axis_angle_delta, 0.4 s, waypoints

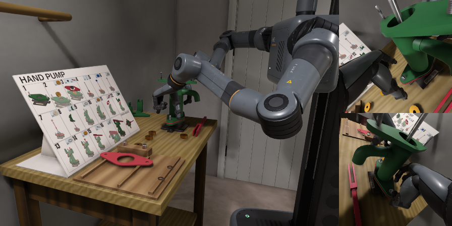R 490 -54 74, -4 11 -99, 84 54 3, 14, tips 17 25 108, 26 67 109, 6 44 75, -13 40 67. L 532 85 72, -4 -10 -99, -88 47 -2, 63, tips 17 8 123, 28 -99 126, 6 -44 75, -13 -40 66. Base. Camera 395 1017 326, 13 -96 -26, -99 -14 1

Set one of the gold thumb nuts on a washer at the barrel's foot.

right position: 0.0 0.0 0.0; gripper: 1.4; thumb: 0.0 0.0 0.0; index: 0.0 0.0 0.0; middle: 0.0 0.0 0.0; ring: 0.0 0.0 -0.1
left position: 4.7 3.6 -2.7; rotation: 0.67 0.40 0.63 3.5; gripper: 3.5; thumb: 0.0 -2.3 0.1; index: -0.2 1.5 -0.1; middle: 0.0 0.0 0.0; ring: 0.0 0.0 0.0
base: 0.0 0.0 0.0
